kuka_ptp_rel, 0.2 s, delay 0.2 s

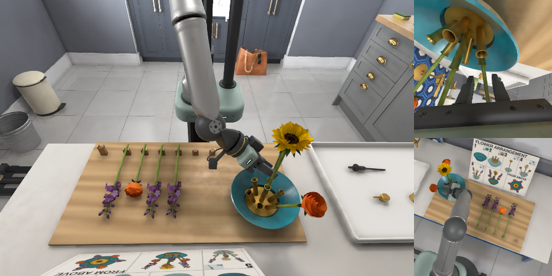R joints 14 28 23 117 70 43 -155, 526 215 108, 17 79 -59, -93 -6 -35, 32. Torso joints 429. Camera 868 17 593, -69 3 -72, 1 100 3

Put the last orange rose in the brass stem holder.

PTP_REL {A1 -0.64, A2 -3.61, A3 -5.37, A4 -0.31, A5 -8.49, A6 1.46, A7 16.65}
